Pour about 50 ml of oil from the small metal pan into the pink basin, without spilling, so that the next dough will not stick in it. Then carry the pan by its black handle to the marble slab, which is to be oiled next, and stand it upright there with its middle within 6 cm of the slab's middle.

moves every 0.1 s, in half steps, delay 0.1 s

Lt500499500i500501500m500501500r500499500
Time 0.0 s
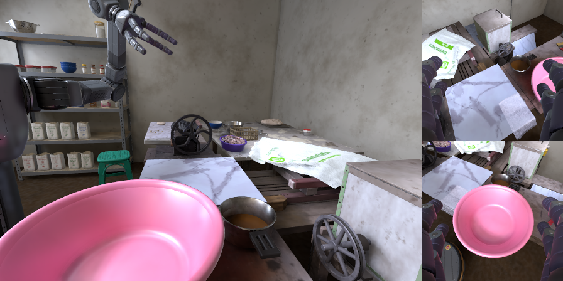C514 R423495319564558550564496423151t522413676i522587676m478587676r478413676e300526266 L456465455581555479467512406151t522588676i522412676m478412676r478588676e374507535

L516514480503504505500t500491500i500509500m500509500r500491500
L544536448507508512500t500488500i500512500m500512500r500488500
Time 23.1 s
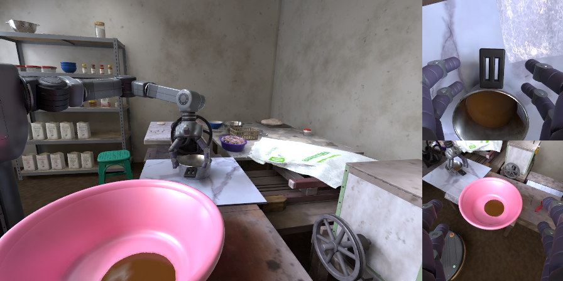C514 R398479293564558550564496423151t522413676i522587676m478587676r478413676e281520265 L484577454506598482400507505100t522559676i522440676m478440676r478560676e394502528

L445422496514494472500e434484525
L434432496515494469500e426478523
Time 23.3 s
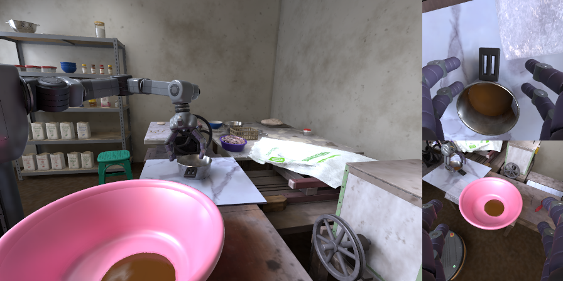C514 R398479293564558550564496423151t522413676i522587676m478587676r478413676e281520265 L480567454514598486401514504100t522559676i522440676m478440676r478560676e389501530

L426442495516494471500e427478517
L417450495515494473500e422484516
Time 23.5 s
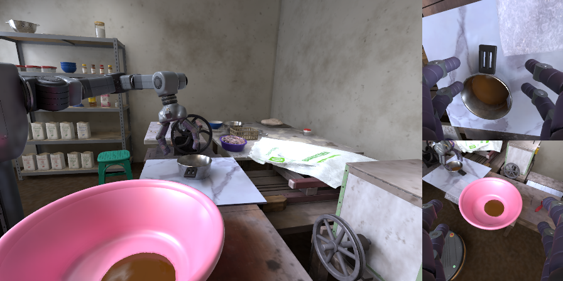C514 R398479293564558550564496423151t522413676i522587676m478587676r478413676e281519265 L473559453526596492404527502100t522559676i522440676m478440676r478560676e380499533

L416458496513494477500e423490513
L446476498507496487500
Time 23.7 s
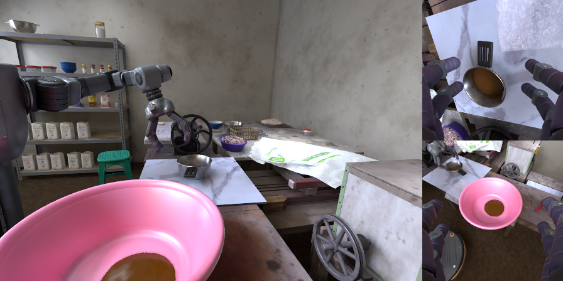C514 R398479293564558550564496423151t522413676i522587676m478587676r478413676e281520265 L465554453537593498407537502100t522559676i522440676m478440676r478560676e371497534

L483492498
hold
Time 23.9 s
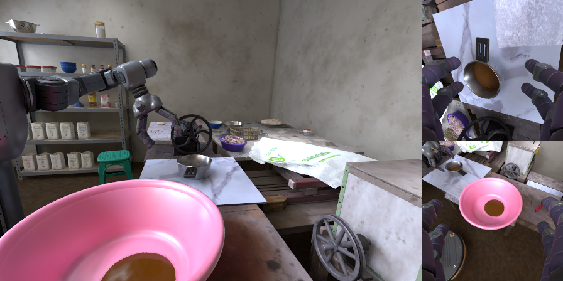C514 R397479293564558551564496423151t522413676i522587676m478587676r478413676e281520265 L458550453543590502410543501100t522559676i522440676m478440676r478560676e365496535

hold
hold
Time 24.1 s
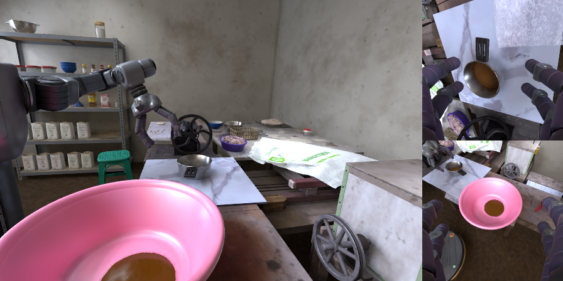C514 R398479293564558550564496423151t522413676i522587676m478587676r478413676e281520265 L458550453543590502410543501100t522559676i522440676m478440676r478560676e365496535

hold
hold
